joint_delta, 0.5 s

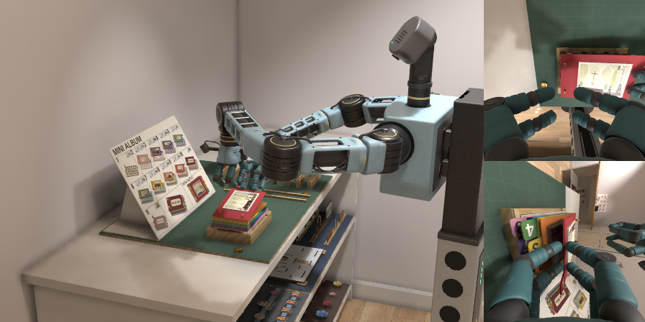R joints 83 15 -106 63 -13 46 85, 525 116 931, -13 91 -39, -6 39 92, 3, tips 19 -10 130, 19 9 130, -19 10 131, -19 -10 131. L joints 94 55 -86 96 -87 97 -40, 500 269 989, 0 0 -100, 15 -99 0, 21, tips 19 19 109, 19 -19 109, -19 -18 109, -19 19 109. Torso joints 669. Base. Camera -418 1805 1669, 47 -82 -32, -87 -50 0

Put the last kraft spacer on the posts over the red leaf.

R567550462550471515554504t500498500i500502500m500502500r500498500 L500500500500500500500501t500500500i500500500m500501500r500500500 B500500500
